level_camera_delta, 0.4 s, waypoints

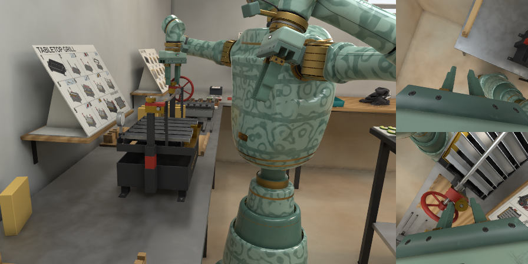R -98 154 1306, -1 100 0, -67 -1 -74, 38. L 123 93 620, -34 93 -15, -9 13 99, 28. Base. Camera 484, 1 27 96, 100 -3 0

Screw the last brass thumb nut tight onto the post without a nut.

R500500500500414500500 B500500500
